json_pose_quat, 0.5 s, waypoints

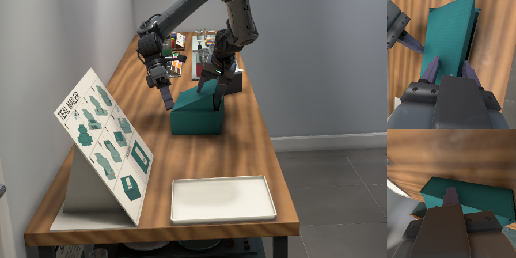R 183 39 67, -35 38 -86, 11 -89 -44, 0. L 48 48 117, 37 -41 -83, -93 -11 -36, 58. Base. Camera -267 1850 607, 19 -93 -32, -98 -19 -5
{"right": {"position": [0.183, 0.039, 0.067], "rotation": [0.212, -0.959, -0.092, 0.161], "gripper": 0.000}, "left": {"position": [0.048, 0.048, 0.117], "rotation": [0.016, 0.687, -0.668, 0.287], "gripper": 0.058}, "base": [0.000, 0.000, 0.000]}

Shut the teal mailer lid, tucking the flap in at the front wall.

{"right": {"position": [0.180, 0.038, 0.067], "rotation": [0.213, -0.959, -0.093, 0.164]}, "left": {"position": [0.035, 0.046, 0.110], "rotation": [0.113, 0.719, -0.655, 0.203], "gripper": 0.075}}
